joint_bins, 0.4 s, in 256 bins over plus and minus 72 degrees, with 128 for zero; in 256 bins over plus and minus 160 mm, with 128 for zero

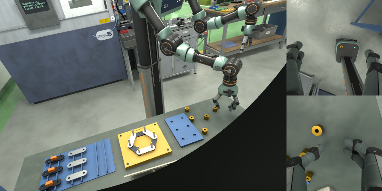R joints 27 -5 55 -4 -82 -25, 555 -192 57, 0 0 -100, 89 46 0, 39, tips 0 -30 145, 12 26 146, -12 26 146. L joints 18 4 97 5 -115 91, 498 261 210, 0 0 -100, 0 -100 0, 126, tips 0 75 145, 12 -74 147, -12 -74 147. Torso joints 945. Base. Camera 738 -942 680, -59 56 -58, 75 65 -14

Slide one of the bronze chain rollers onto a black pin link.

112 126 152 125 120 127 79 128 125 130 128 132 129 128 132 129 128 128 128 128 128 128 255 128 128 128 128 128 128 128 128 128 128 128 128 128
